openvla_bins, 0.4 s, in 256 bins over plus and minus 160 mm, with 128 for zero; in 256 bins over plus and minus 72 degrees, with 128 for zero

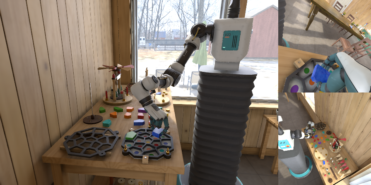R 98 185 859, 1 96 28, 82 16 -55, 39, tips 15 17 124, 24 71 126, 6 71 125, -11 43 56, -22 42 51. Base. Camera 489, 0 -96 -29

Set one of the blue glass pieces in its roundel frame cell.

146 133 114 129 101 120 64 128 128 128 128 128 128 128 128 128 128 128 128 128 128 128 128 128 128
